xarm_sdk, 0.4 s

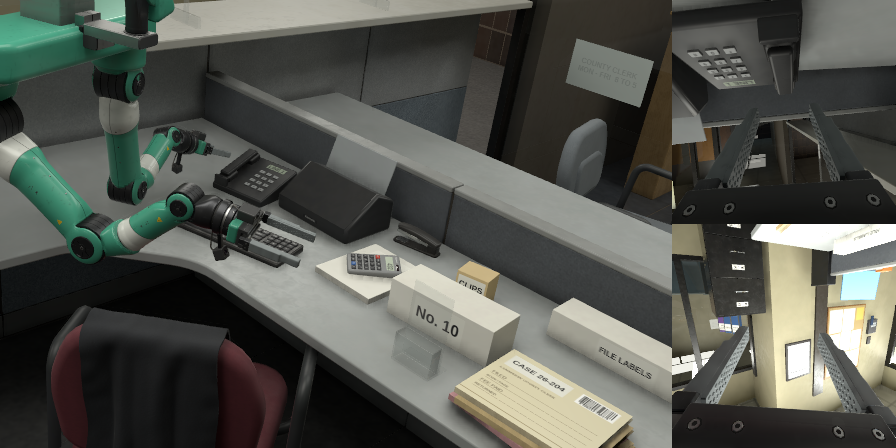R 655 -88 366, 97 16 -16, -14 98 12, 80. L -10 695 141, 16 91 -39, -99 17 0, 58. Base. Camera 1221 -1356 1111, -33 83 -44, 90 42 12
right.set_servo_cartesian([654.5, -88.1, 366.3, 143.0, 78.5, 151.8])
right.set_gripper_position(850)
left.set_servo_cartesian([-9.7, 694.6, 140.7, 179.9, 66.7, -100.0])
left.set_gripper_position(611)
base.move(0.0, 0.0, 0.0)

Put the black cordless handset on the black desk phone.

finish()
